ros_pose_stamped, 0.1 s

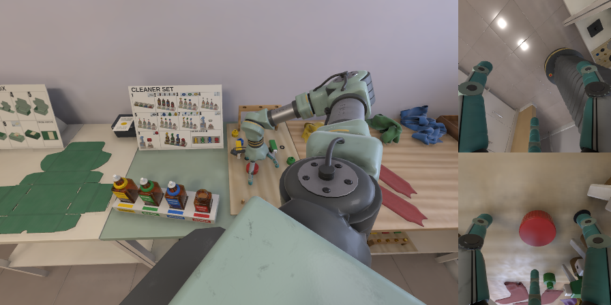R 270 -525 33, -15 -8 -98, 17 -98 6, 142, tips 0 -82 146, 71 41 146, -70 41 147. L 304 429 349, 0 0 -100, 50 -87 0, 142, tips 0 82 147, 71 -41 147, -71 -41 147. Base. Head -52 47. Camera 72 -63 659, 41 -53 -74, -79 -61 0
right_pose: {position: {x: 0.2698, y: -0.5246, z: 0.0328}, orientation: {x: 0.993, y: 0.082, z: -0.079, w: 0.036}}
right_gripper: {position: 0.1421}
right_thumb: {thumb_x: 0.0000, thumb_y: -0.0820, thumb_z: 0.1464}
right_index: {index_x: 0.0709, index_y: 0.0411, index_z: 0.1464}
right_middle: {middle_x: -0.0702, middle_y: 0.0408, middle_z: 0.1468}
left_pose: {position: {x: 0.3039, y: 0.4286, z: 0.3491}, orientation: {x: -0.966, y: -0.259, z: 0.002, w: 0.000}}
left_gripper: {position: 0.1421}
left_thumb: {thumb_x: 0.0000, thumb_y: 0.0820, thumb_z: 0.1466}
left_index: {index_x: 0.0711, index_y: -0.0410, index_z: 0.1465}
left_middle: {middle_x: -0.0711, middle_y: -0.0410, middle_z: 0.1465}
base: {forward: 0.0000, left: 0.0000, turn_left: 0.000}
head: {pan: -0.909, tilt: 0.826}

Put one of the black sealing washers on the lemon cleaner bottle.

right_pose: {position: {x: 0.2696, y: -0.4930, z: 0.0326}, orientation: {x: 0.993, y: 0.083, z: -0.080, w: 0.036}}
right_thumb: {thumb_x: 0.0000, thumb_y: -0.0818, thumb_z: 0.1464}
right_index: {index_x: 0.0711, index_y: 0.0411, index_z: 0.1464}
right_middle: {middle_x: -0.0704, middle_y: 0.0407, middle_z: 0.1465}
left_pose: {position: {x: 0.3039, y: 0.4288, z: 0.3490}, orientation: {x: -0.966, y: -0.259, z: 0.002, w: 0.000}}
head: {pan: -0.907, tilt: 0.826}
